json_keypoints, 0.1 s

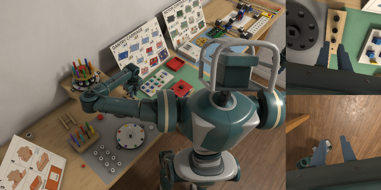R 458 -520 975, 0 1 -100, -30 -95 -1, 30. L 354 353 910, 1 1 -100, 66 -75 0, 18. Base. Camera -473 318 1946, 62 -2 -78, -3 -100 0
{"right": {"points": [457.6, -521.5, 1094.8, 465.3, -496.3, 975.0, 450.0, -544.4, 974.6]}, "left": {"points": [353.2, 351.5, 1030.3, 366.8, 338.4, 910.3, 341.6, 366.9, 910.3]}, "base": [0.0, 0.0, 0.000]}

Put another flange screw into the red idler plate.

{"right": {"points": [457.7, -521.7, 1094.5, 465.4, -496.5, 974.7, 450.1, -544.6, 974.2]}, "left": {"points": [354.1, 350.8, 1028.8, 370.1, 340.8, 908.8, 339.5, 363.4, 908.9]}, "base": [-0.1, -0.2, 0.000]}
